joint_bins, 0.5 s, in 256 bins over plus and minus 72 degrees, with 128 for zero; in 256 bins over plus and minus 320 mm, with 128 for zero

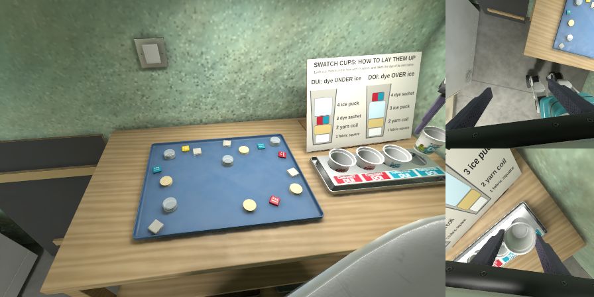R joints 84 90 -71 43 81 -99 22, 250 -786 130, 0 0 -100, -94 -34 0, 69. L joints -8 140 42 92 -36 106 -145, 342 279 426, 0 0 -100, 0 -100 0, 128. Torso joints 378. Base. Head -28 43. Camera 143 -39 492, 65 -34 -68, -47 -88 0

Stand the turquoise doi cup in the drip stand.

114 129 115 129 148 146 129 137 128 128 128 128 128 128 128 255 128 128 128 128 128 128
